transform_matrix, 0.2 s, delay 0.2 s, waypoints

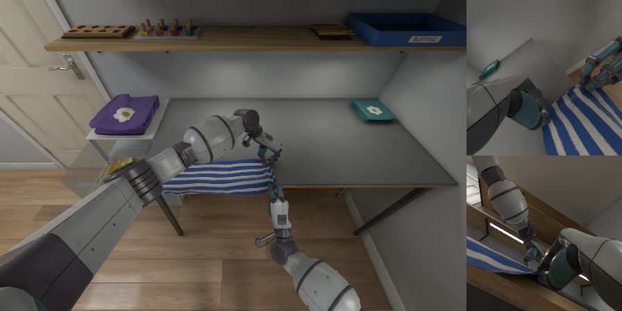R 582 -164 819, 100 5 -7, 7 0 100, 0, tips 19 38 153, 29 54 152, 6 55 151. L 717 -160 821, -1 2 -100, 2 100 2, 4, tips 22 -45 154, 30 -70 156, 6 -69 155. Base. Head 0 49. Camera 163 0 1492, 66 0 -75, 0 -100 0
right matrix: -0.051 0.070 0.996 0.582 0.999 -0.003 0.051 -0.164 0.006 0.998 -0.070 0.819; gripper: 0.000; thumb: 0.019 0.038 0.153; index: 0.029 0.054 0.152; middle: 0.006 0.055 0.151
left matrix: -1.000 0.017 -0.015 0.717 0.017 1.000 0.019 -0.160 0.015 0.019 -1.000 0.821; gripper: 0.004; thumb: 0.022 -0.045 0.154; index: 0.030 -0.070 0.156; middle: 0.006 -0.069 0.155
base: 0.000 0.000 0.000
head: -0.001 0.850

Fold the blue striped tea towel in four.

right matrix: -0.049 0.074 0.996 0.583 0.999 -0.006 0.050 -0.165 0.010 0.997 -0.074 0.819; thumb: 0.025 0.076 0.138; index: 0.028 0.037 0.143; middle: 0.007 0.049 0.147
left matrix: -1.000 0.017 -0.015 0.717 0.017 1.000 0.019 -0.154 0.015 0.019 -1.000 0.819; gripper: 0.000; thumb: 0.022 -0.058 0.151; index: 0.030 -0.059 0.153; middle: 0.006 -0.059 0.154
base: 0.000 0.000 -0.001
head: 0.000 0.848
